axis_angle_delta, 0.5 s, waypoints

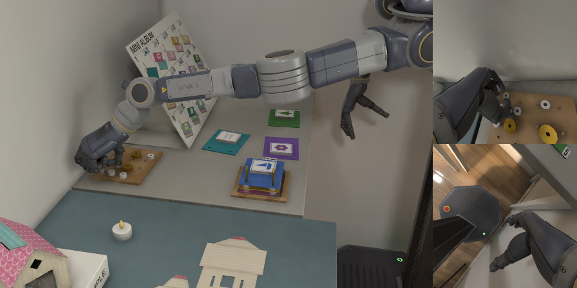R 102 -169 762, -65 4 -76, 76 7 -64, 96, tips 15 -12 123, 21 106 124, 4 106 125, -13 107 122, -28 104 102. L 746 332 816, 10 -17 -98, -87 -50 0, 12, tips 18 -28 107, 18 -66 108, 6 -43 75, -10 -40 66, -21 -39 60. Base. Camera 273 1249 1401, 19 -87 -46, -98 -21 0

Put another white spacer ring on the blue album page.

right position: 0.0 0.0 0.0; rotation: 1.00 -0.07 0.01 0.1
left position: 0.0 0.0 -1.2; thumb: 0.0 0.0 0.0; index: 0.0 0.0 0.0; middle: 0.0 0.0 0.0; ring: 0.0 0.1 0.0; little: 0.1 0.0 0.0
